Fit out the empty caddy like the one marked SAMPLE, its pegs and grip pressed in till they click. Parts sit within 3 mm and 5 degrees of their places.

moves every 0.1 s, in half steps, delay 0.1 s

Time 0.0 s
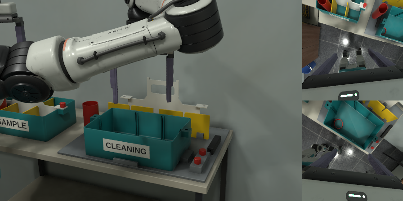C519 R494584474500600500600500503128e519524404 L395565489500600500600500503128e322509475

hold
B505500501
B518500504
B534500507
B545500509
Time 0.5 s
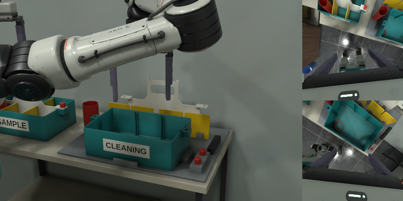C519 R493584480500600501600500504128e518524408 L395564493500600501600500504128e322509478

B547501510
B540501509
B527500506
hold
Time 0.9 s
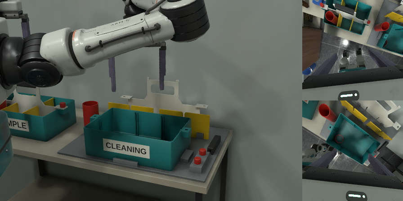C519 R490584503500600500600500507128e517524431 L391565514500600500600500507128e319509496

hold
hold
hold
hold
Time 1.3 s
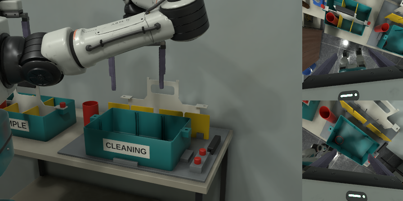C519 R490584503500600500600500507128e517524434 L391565514500600500600500507128e318509498

hold
hold
R504502502500506500460 L489500499
R509508508500514500460 L476500500
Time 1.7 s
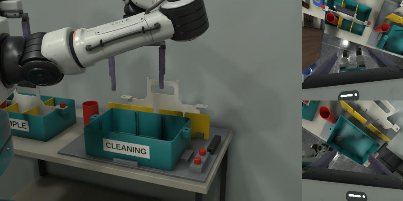C519 R490584503500600500600500506128e517524434 L391565514500600500600500507128e318509498

R516514515500526500460 L459500496
R523518520500538500460 L448500496
R528520523500546500460 L453500496
R531524526500550500460 L469500498
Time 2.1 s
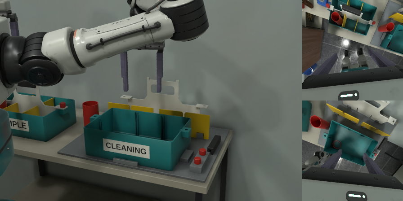C519 R494587507500600500599500483088e517525435 L381565514500600500600500507128e310510497

R534526526500550500460 L486500499
R534526526501550499471
R532524527501552499500
R532524527500552500500
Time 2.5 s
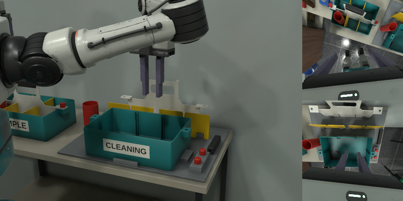C519 R501593512500600500585500447036e518527439 L378565513500600500600500507128e306510497

R534524526500552500500
R532524527501550499500
R532524527501550499500
R532524527500552500500e503534524
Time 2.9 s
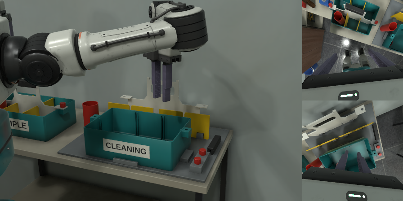C519 R509598518500600500557500418036e519532443 L378565513500600500600500507128e306510497

R534524526500552500500e502526523
R534526526500552497500e497500521
R532524527501552499500
R531524526500550500500
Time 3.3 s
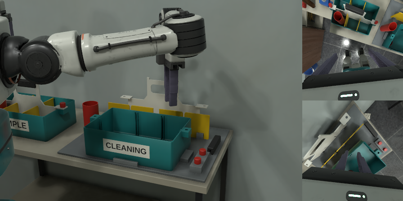C519 R516604524500600500520500402036e519536448 L378565513500600500600500507128e306510497

R532524527500550500500
R532526527501550499500
R531524526501546499500
R527520521501542499500
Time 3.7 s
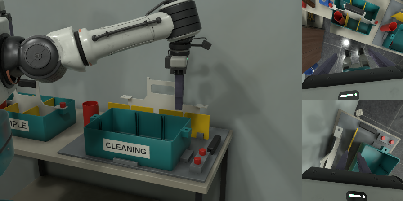C519 R523609530500600500482500402036e516529456 L378565513500600500600500507128e306510497

R519514515501530499500
R511508509500518500500
hold
R501500501
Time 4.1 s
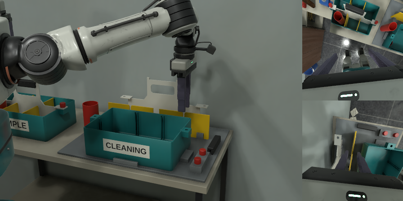C519 R527612533500600500462500407036e514527461 L378565513500600500600500507128e306510497

hold
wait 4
R501500499
hold
hold
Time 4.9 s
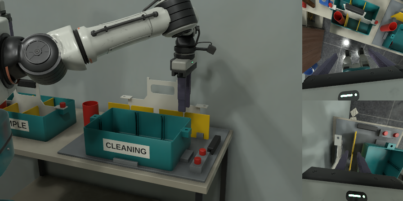C519 R527612533500600500463500407036e514527461 L378565513500600500600500507128e306510497

hold
R499510499
R499524499
R501536499
R501542499
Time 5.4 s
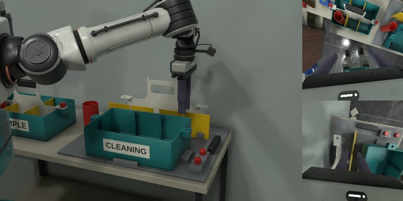C519 R527614533500600500463500407036e514528461 L378565513500600500600500507128e306510497

R501538499
R500526500
R500512500
R500504500
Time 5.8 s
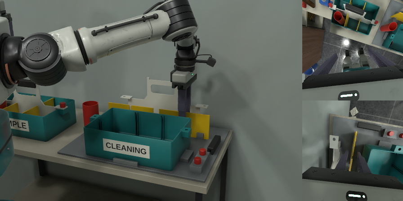C519 R527622532500600500463500407036e514530463 L378565513500600500600500507128e306510497

hold
R500500500500500500464
hold
hold
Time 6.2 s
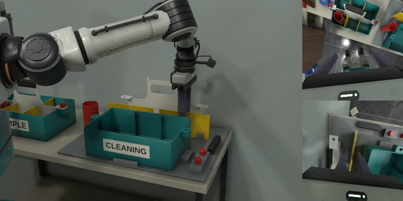C519 R527623532500600500463500407036e514530463 L378565513500600500600500507128e306510497

hold
hold
hold
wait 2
R500488500500500500500
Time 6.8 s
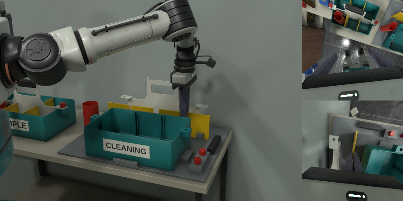C519 R527623533500600500462500407003e514530463 L378565513500600500600500507128e306510497

R500470500
R499444499
R496424496500496500500
R491414490500484500500
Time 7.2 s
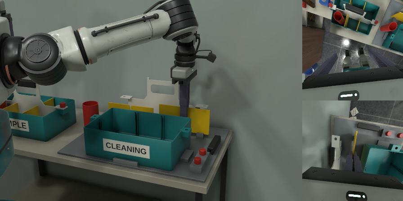C519 R527616532500600500462500407003e515529461 L378565514500600500600500507128e306510497

R483416481500470500500
R476434473497460500500
R472454469497452500500
R469472466499448501500
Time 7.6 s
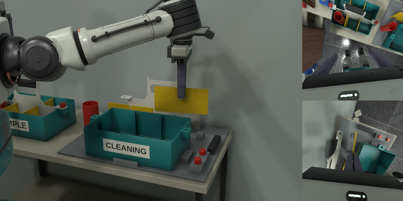C519 R523599529500600501482501402003e516527454 L378565513500600500600500507128e306510497

R469484466499448501500e513542467
R471494467499450499500e509528474
R471498470500452500500e503498470
R471500470500452500500e497470470
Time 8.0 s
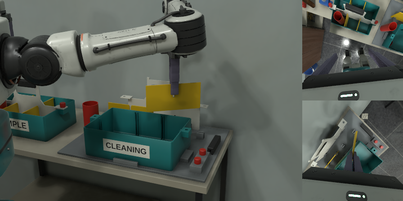C519 R517595521500600500522500402003e519535447 L378565513500600500600500507128e306510497

R469502466499450501500
R468504464499448501500
R469504466500448500500
R471504467500448500500
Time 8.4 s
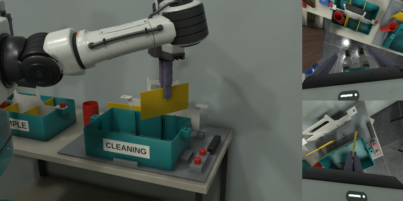C519 R510595514500600500557500418003e518528439 L378565513500600500600500507128e306510497

R471504467499448501500
R472502469499452501500
R475502472499456501500
R481502479500466500500
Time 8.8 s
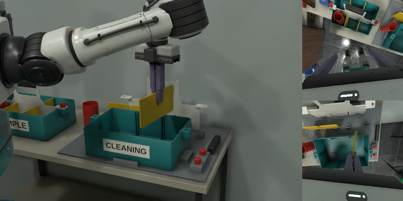C519 R504596507500600500584500446003e517523433 L378565513500600500600500507128e306510497

R488502487500480500500
R493500493500490500500
hold
hold
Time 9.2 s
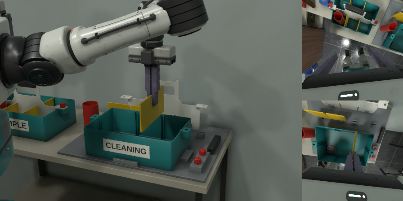C519 R500597503500600500593500462003e516521430 L378565513500600500600500507128e306510497

hold
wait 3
R500508500
R500518500
R500524500
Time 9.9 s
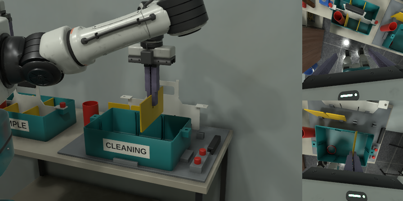C519 R500597504500600500593500462003e516522430 L378565513500600500600500507128e306510497

R500528500
R499532499
R499534499
R500542500
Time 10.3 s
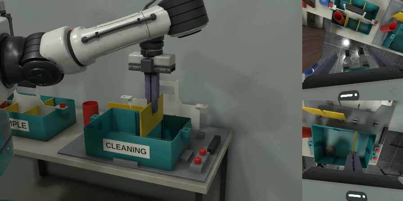C519 R500603504500600500593500462003e516522431 L378565513500600500600500507128e306510497

R500552500
R500558500
R500554500
R500542500
